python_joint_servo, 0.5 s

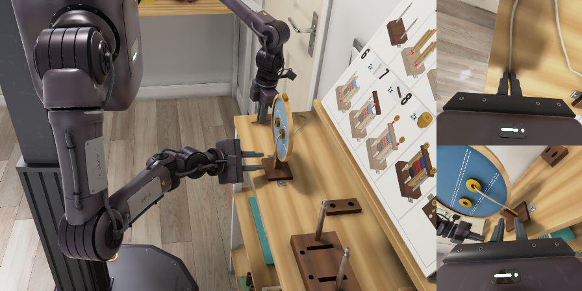R joints 3 31 -71 106 38 -18 67, 427 27 59, 84 44 -33, 9 -70 -71, 21. L joints 78 52 -108 89 -65 -4 145, 456 298 14, -5 -1 -100, 33 -94 0, 5. Torso joints 775. Base. Camera 313 -899 809, 0 80 -60, 100 0 1
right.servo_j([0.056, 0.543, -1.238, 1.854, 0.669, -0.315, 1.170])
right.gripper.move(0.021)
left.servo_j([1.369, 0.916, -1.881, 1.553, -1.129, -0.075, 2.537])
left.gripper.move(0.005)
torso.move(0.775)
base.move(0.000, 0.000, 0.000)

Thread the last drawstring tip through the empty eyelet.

right.servo_j([0.096, 0.526, -1.219, 2.005, 0.575, -0.503, 1.121])
left.servo_j([1.442, 0.898, -1.785, 1.541, -1.211, 0.100, 2.460])
left.gripper.move(0.000)
